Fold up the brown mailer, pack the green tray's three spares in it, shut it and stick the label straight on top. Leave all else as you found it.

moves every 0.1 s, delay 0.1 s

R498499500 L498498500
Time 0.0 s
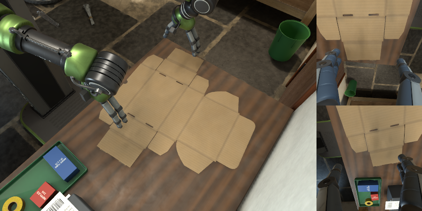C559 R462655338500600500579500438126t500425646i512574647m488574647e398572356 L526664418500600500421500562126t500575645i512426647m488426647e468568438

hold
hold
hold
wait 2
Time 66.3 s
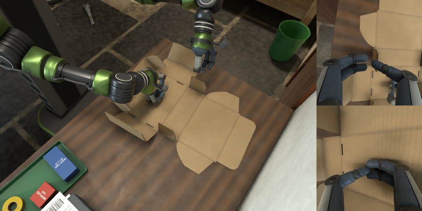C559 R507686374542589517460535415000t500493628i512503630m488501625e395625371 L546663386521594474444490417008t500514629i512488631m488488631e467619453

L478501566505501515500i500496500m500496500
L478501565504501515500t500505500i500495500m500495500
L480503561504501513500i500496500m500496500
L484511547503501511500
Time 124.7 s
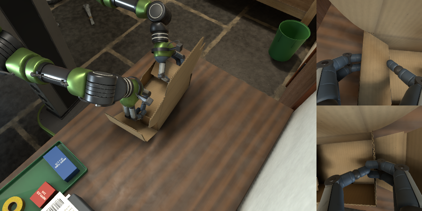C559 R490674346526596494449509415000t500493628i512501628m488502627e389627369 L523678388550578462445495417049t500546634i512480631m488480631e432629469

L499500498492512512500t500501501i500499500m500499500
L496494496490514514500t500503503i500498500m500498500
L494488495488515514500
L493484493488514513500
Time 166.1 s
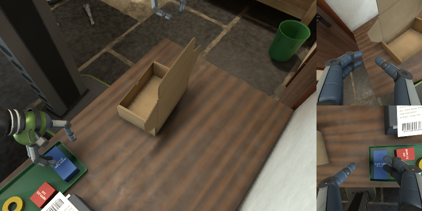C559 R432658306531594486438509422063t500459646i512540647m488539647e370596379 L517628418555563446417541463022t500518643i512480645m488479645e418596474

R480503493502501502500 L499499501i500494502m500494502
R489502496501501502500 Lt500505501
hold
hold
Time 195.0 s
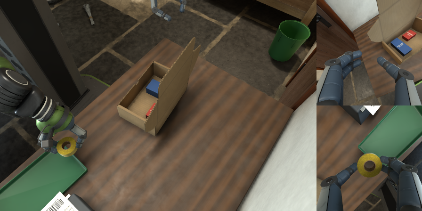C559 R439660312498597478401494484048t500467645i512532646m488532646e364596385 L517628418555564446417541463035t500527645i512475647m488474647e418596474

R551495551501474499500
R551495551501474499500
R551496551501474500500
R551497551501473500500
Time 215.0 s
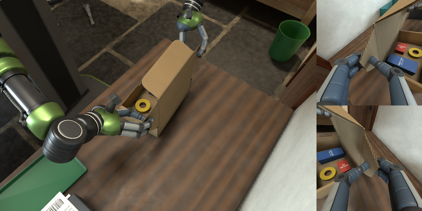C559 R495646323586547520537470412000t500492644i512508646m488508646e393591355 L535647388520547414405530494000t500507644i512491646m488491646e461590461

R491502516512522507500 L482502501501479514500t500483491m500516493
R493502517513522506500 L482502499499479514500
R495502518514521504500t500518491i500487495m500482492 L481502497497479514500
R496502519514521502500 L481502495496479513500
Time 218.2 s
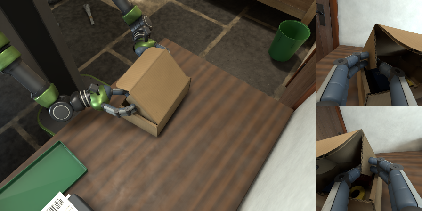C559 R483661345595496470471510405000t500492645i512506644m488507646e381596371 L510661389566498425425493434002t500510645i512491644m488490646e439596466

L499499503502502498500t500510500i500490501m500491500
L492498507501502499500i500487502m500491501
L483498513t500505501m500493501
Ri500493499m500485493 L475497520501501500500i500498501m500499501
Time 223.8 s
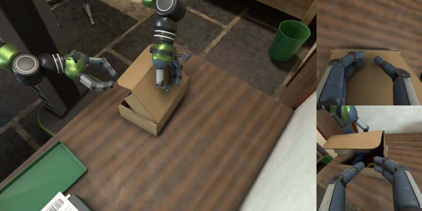C559 R466648364590540481475512404021t500481645i512519647m488519647e343591393 L514653360521593470443487419022t500520646i512481646m488481647e450592450

R537460531509508521500
R536464528509508519500
R530479519507507514500
R522495510 Lm500499501
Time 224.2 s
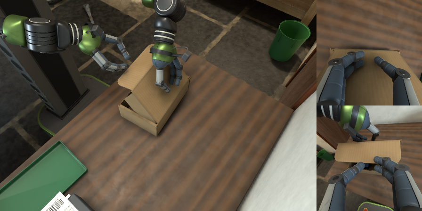C559 R477637373577561479465513407021t500481645i512519647m488519647e343592382 L514653360521593471444487418022t500520646i512481646m488481646e450592450

R513504503
hold
hold
hold
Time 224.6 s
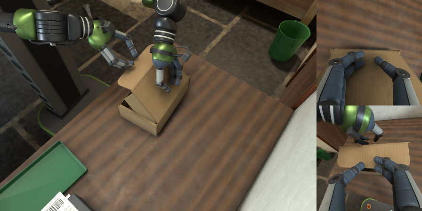C559 R482637374573565479461514409021t500481645i512519647m488518647e349594380 L514653360521593471444487418022t500520646i512481646m488481646e450592450

hold
hold
hold
Rm500501500
R499501501 Lm500498501
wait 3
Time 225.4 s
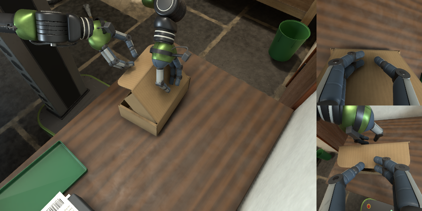C559 R482638374573565479461514409021t500481645i512519647m488518646e349594380 L514653360521593471444487418022t500520646i512481646m488481647e450592450

hold
R498507502 L498501503
R497514503 L497501505
R497520504 L496502506
R498523503 L496501506
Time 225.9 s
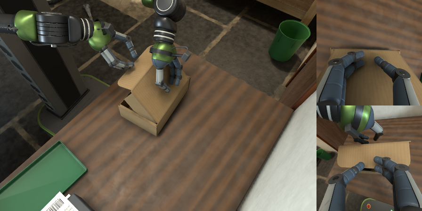C559 R482639374573565479461514409021t500481645i512519647m488519647e349594380 L514653360521593470443487419022t500520646i512481646m488481647e450592451

R499524502 L496501504
R500525501 L497501503
R500525501 L497502503
R500525501 L496502503m500498500
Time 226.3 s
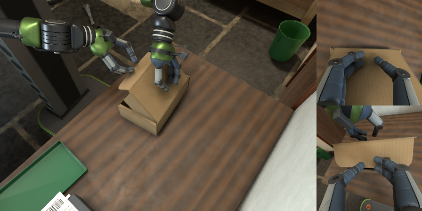C559 R481647375573565479461514409021t500481645i512519647m488519646e350594379 L513654361521593470444487419022t500520646i512481646m488481647e449592452

R500525500 L496503503
R500525500 L496503503
R502525499 L496503503
R503525498 L495504503
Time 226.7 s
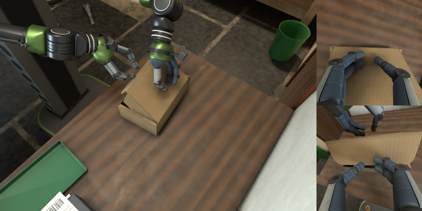C559 R481654375573565479461514409021t500481645i512518646m488519647e352594379 L512655362521593470444487419022t500520646i512481646m488481647e448593452

R501524500i500502501 L494507504
R496522503i500503501 L492511505
R489518507 L492512505
R484512509i500504501 L492512505
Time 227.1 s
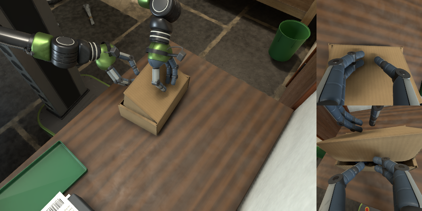C559 R482662375573565479461514409020t500481645i512517646m488519647e355595379 L511656363522593470444487419022t500520646i512481646m488481646e447593453

R481505510 L492512504
R479498508i500502501 L493511504
R479492506i500499500 L495510503
R479488503 L496510503
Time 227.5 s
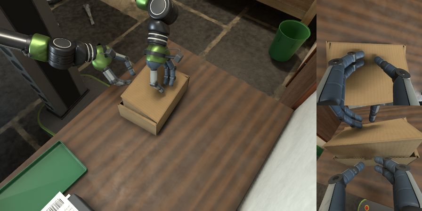C559 R477665377573565479461514409022t500481645i512520647m488519647e351594379 L509659364522593470443487419022t500520646i512481646m488481646e446593454

R480485502 L497509502
R481485500 L497508502
R483486498 L497507502
R485489496 L497506502
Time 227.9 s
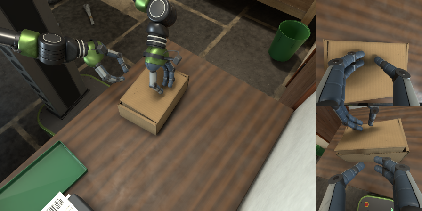C559 R471661378573565479461514409022t500481645i512519647m488519647e344592379 L508662364522593470443487419022t500520646i512481646m488481646e446593454

R487490494 L497506502m500498502
R488491493500500500500 L498505501
R488492492 L498505501
R489492492 L498505501m500498501
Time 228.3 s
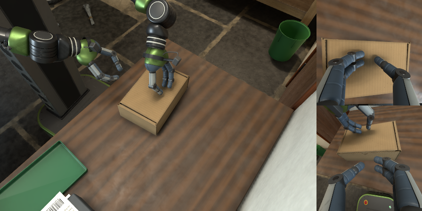C559 R466658376573565479461514409022t500481645i512519647m488519647e340591381 L508663364522593470443487419022t500520646i512481646m488481647e446593454

R492494495
R495496497
hold
hold
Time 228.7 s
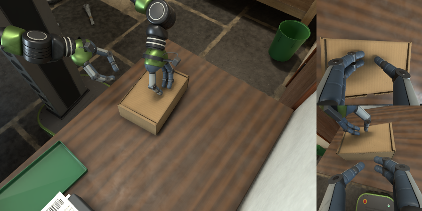C559 R464656374573565479461514409022t500481645i512519647m488519647e337590383 L508664364522593471443487419022t500520646i512481646m488481647e446593454

hold
R497497491497497502500 L499492502
R494494480494495504500t500499500 L501482505499500502500t500497500i500503500m500501501
R490490464489491506500 L508474517499500508500t500495498i500503499m500504499
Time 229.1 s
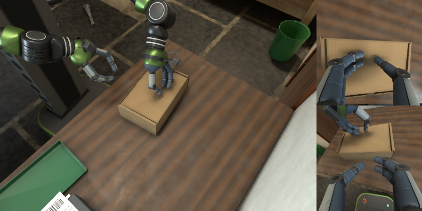C559 R463655373573565479463513408022t500480645i512519647m488519647e337590383 L507663365521593471443487419022t500520646i512481646m488480647e446593454

R487486454486489508500 L516471529499501515500t500490496i500507498m500509497
R484485446484487510500 L522474540500501520500t500497500i500502500m500504499
R483484441482487511500 L524477544500502522500t500499500i500501500m500502499
R482484439482486512500 L522482540500502520500t500494498i500505498m500506498
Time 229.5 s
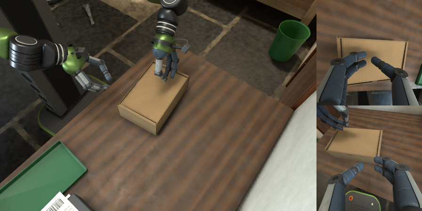C559 R460651360570568478473497404022t500480645i512519647m488519647e340590391 L512655373507595470445478419010t500513644i512485646m488486646e448593456

R481484438481486512500 L518485532500501516500t500501500i500500501m500500501
R479485438481486512500 L510491521500501511500t500495498i500505499m500504499
R478486439481486511500 Lt500503503i500499502m500498502
R476489441481485511500 Lt500498500i500502499m500502499
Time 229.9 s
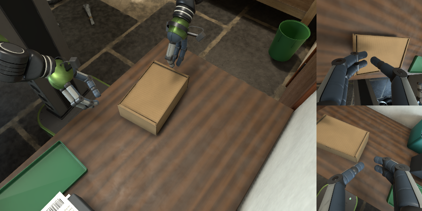C559 R454647341565571475490476404022t500480645i512519647m488519647e350592395 L517651382491595470449469420004t500510643i512488645m488489645e456591456

R474492442481485511500i500501500 L500498502t500504502i500498501m500498501
R472496444481485512500 Li500499501
R470499446481486512500
R467503448481486512500
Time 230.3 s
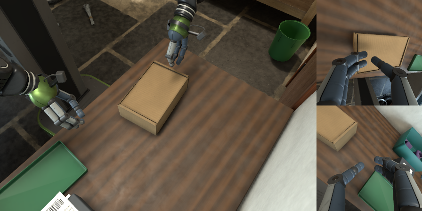C559 R446645323561573471509457410023t500480645i512520647m488519647e359595392 L517651383489595470449469420009t500514645i512487646m488488646e457591456

R465507449481486511500
R462510450481485511500
R461513452481485511500
R460514453481485512500
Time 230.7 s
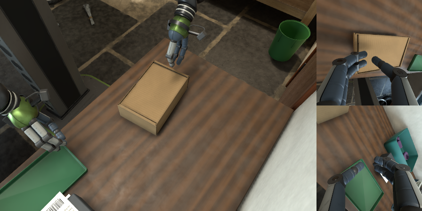C559 R435647307558574465527442423023t500480645i512520647m488519647e364596388 L517651383489595470449469420010t500514645i512487647m488488646e457591456

R460515453481485512500t500499500m500501500
R461514454481486511500
R463513457483487510500
R468511465485489509500
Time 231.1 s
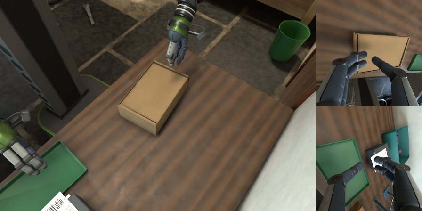C559 R423652292555573460545433441024t500479645i512520647m488520647e368596385 L517651383489595470449469420010t500514645i512487647m488488646e457591456

R475508472488491507500
R484505483492494505500
hold
hold
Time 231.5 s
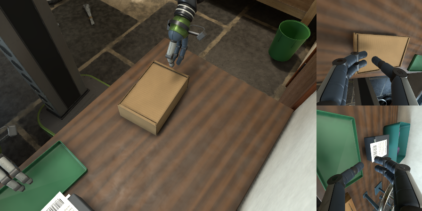C559 R415654284554572457555431454024t500479645i512520647m488520647e369596382 L517651383489595470449469420010t500514645i512487647m488488646e457591456

hold
hold
hold
R504509498496500495500
R509519494492500490500
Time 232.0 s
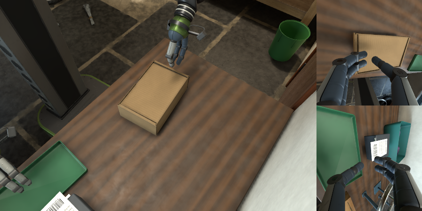C559 R415654283554572456556431455024t500479645i512520647m488520647e369596382 L517651383489595470449469420010t500514645i512487647m488488646e457591456

R513530492488500485500
R516534490486500483500i500499500
R519532488487500484500t500503499i500497499m500497499
R521526485489500487500t500503500i500497500m500497500
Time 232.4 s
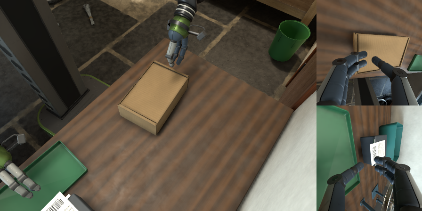C559 R420663280564558449545419464024t500479645i512520647m488520647e369596383 L517651383489595470449469420010t500514645i512487647m488488646e457591456

R521516483493500491500t500502500i500498500m500498500
R521508484496500495500t500504499i500496499m500496499
R519502484t500499500i500499500m500500501
R517501487t500502499i500498499m500498499
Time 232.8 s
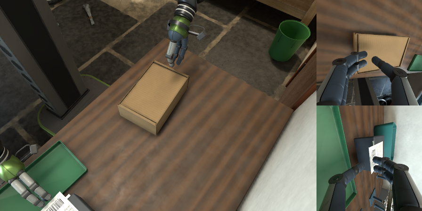C559 R426668275569547445537412470017t500483645i512516646m488516646e370596379 L517651383489595470449469420010t500514645i512487647m488488646e457591456

R512499491t500501501i500499501m500499501
Rt500501500i500499500m500498500
Rt500504499i500496499m500496499
R500499500t500504501i500496500m500495500
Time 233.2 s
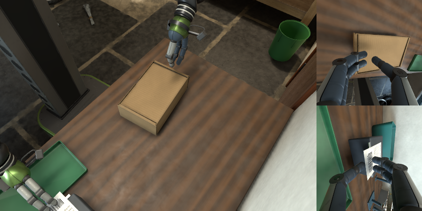C559 R430668272569547445537412471015t500483645i512515646m488515647e372596375 L517651383489595470449469420010t500514645i512487647m488488646e457591456

Rt500503501
Rt500503501i500497501m500496501
Rt500505500i500496500m500495500
Rt500505500i500495500m500495500
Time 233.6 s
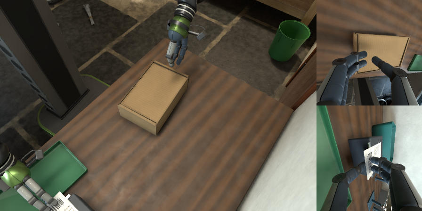C559 R430668272569547445537412471006t500488645i512511647m488510647e372596374 L517651383489595470449469420010t500514645i512487647m488488646e457591456

Rt500505500i500495500m500495500
Rt500503500i500498500m500499500
Rt500504498i500498499m500496498
Rt500507496i500495497m500493496
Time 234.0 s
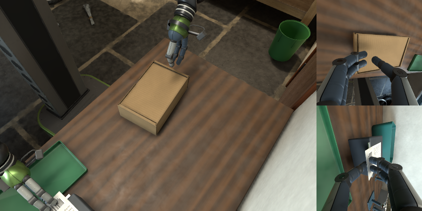C559 R430668272569547445537412471000t500491646i512508647m488508648e372596374 L517651383489595470449469420010t500514645i512487647m488488646e457591456

Rt500509495i500493496m500491496
hold
hold
R497496503
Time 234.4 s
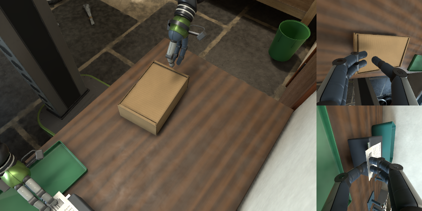C559 R430668272569547445537412471000t500492645i512507646m488507647e372596374 L517651383489595470449469420010t500514645i512487647m488488646e457591456

R495491505
R491485507t500507497
R487481510
R486476511
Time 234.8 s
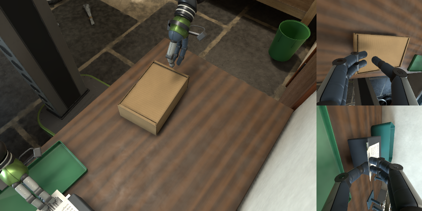C559 R429666273569547445537412470000t500494644i512507646m488506646e371596376 L517651383489595470449469420010t500514645i512487647m488488646e457591456

R485473513
R483467514
R484462516
R492460523
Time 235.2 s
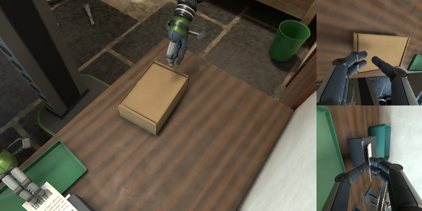C559 R424657277569547445537412470000t500493644i512507646m488506646e369596382 L517651383489595470449469420010t500514645i512487647m488488646e457591456

R504463532500499500500
R521473541
R534484547500498500500
R543492550500497500500
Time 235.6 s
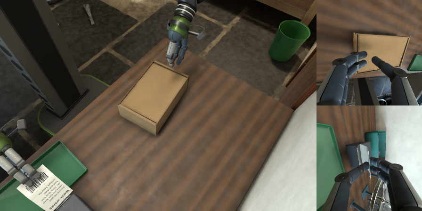C559 R426647286569548445537412470000t500493644i512507646m488506646e366595391 L517651383489595470449469420010t500514645i512487647m488488646e457591456

R546496552
R547497552500497500500
R547497552500497500500
R547497552
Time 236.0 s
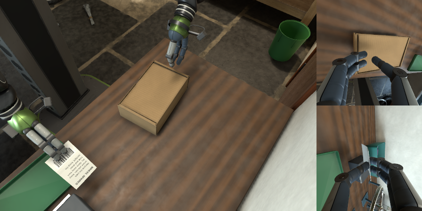C559 R441645302570548447538412471000t500493644i512507646m488506646e358594396 L517651383489595470449469420010t500514645i512487647m488488646e457591455

R547498553501497500500
R547498553501497500500
R548498552501497500500
R548497552500497500500
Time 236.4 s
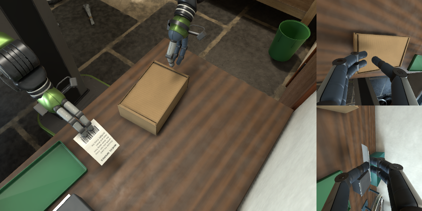C559 R455645318571549449540413472000t500493644i512507646m488506646e352594391 L517651383489595470449469420010t500514645i512487647m488488646e457591455

R548497552500497500500
R548497552500497500500
R547498553501497500500
R547497553501497500500
